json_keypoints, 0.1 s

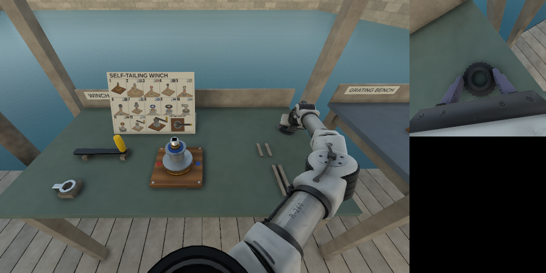R 874 -509 19, 52 -23 -82, -41 -91 0, 66. Base. Camera 252 -8 571, 73 -7 -68, -10 -99 0
{"arm": {"points": [811.3, -480.9, 116.9, 891.7, -469.8, 18.6, 856.5, -548.3, 18.6]}, "base": [0.0, 0.0, 0.000]}

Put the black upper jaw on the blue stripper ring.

{"arm": {"points": [811.2, -481.9, 116.1, 883.5, -488.3, 17.8, 864.7, -530.2, 17.4]}}
